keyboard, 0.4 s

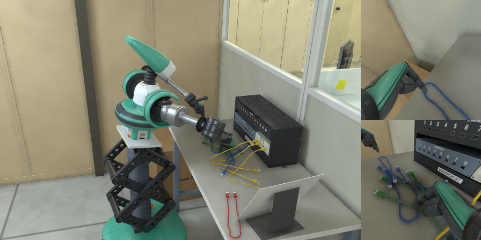R 252 996 1801, -33 87 38, 72 -3 70, 0, tips 14 39 125, 17 48 125, 6 45 63, -10 43 56, -22 41 51. L 169 972 2211, 31 95 -6, -27 3 -96, 0, tips 10 -62 117, 22 -26 113, 6 -52 69, -10 -43 56, -22 -42 51. Base. Camera 1776, 0 41 91, 100 0 0

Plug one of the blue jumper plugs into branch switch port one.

L> w1 thumb -4 38 20 index -7 -37 22 middle 0 1 3 ring 0 1 3 little 0 1 2
